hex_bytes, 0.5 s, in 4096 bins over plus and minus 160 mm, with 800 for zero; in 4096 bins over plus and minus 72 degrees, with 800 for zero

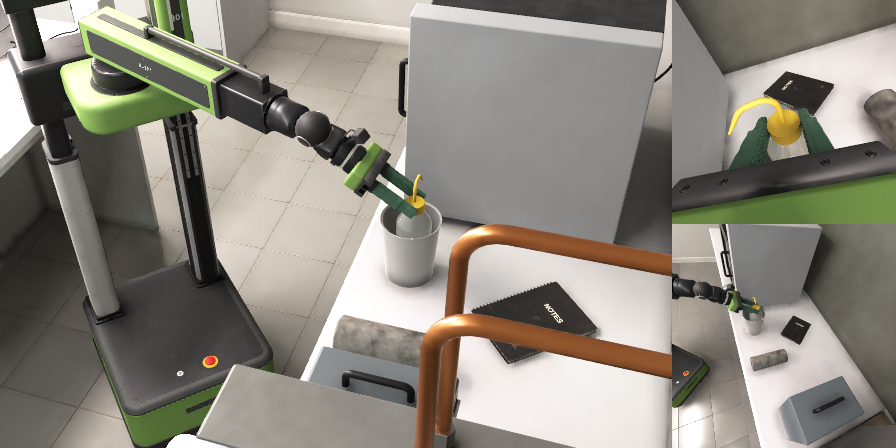R 132 1113 1344, 79 50 -34, -40 0 -92, 41. Camera 2310, -2 65 76, 100 3 0

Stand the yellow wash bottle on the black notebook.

A398026B67FF80A7FFB47
